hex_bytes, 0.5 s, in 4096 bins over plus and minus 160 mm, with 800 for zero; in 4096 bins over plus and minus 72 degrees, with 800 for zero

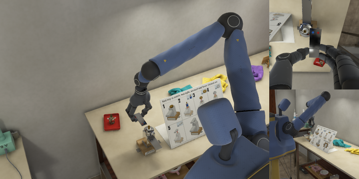R -1 1095 1087, -7 100 6, -89 -4 -45, 25, tips 0 -24 175, 15 23 178, -15 23 177. Camera 1316, -1 64 77, 100 2 0

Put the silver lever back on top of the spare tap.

A8067185C803865805EF1800800800800800800800800800
